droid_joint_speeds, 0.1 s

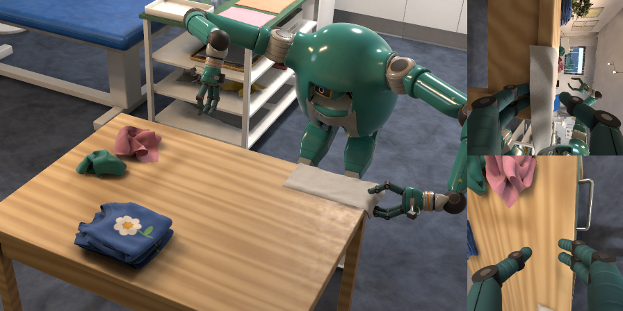R joints 128 98 -74 117 -89 81 51, 548 -309 902, 42 0 -91, -91 1 -42, 39, tips 0 -28 146, 12 27 147, -12 27 147. L joints 99 85 -100 70 20 73 -126, 585 302 774, 21 -96 -17, 0 -17 98, 42, tips 0 30 145, 12 -29 146, -12 -29 146. Torso joints 276. Base. Camera 2225 616 1978, -75 -36 -55, -45 89 2

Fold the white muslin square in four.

[0.00, 0.00, 0.00, 0.00, 0.00, 0.00, 0.00, 0.69, 0.000, 0.000, 0.000, 0.000, 0.000, 0.000, 0.000, 0.000, 0.000, 0.00, 0.00, 0.00, -0.03, -0.01, 0.03, 0.02, 0.72, 0.000, -0.015, -0.002, 0.000, 0.012, -0.002, 0.000, 0.012, -0.002, 0.000, 0.000, 0.000, 0.00]
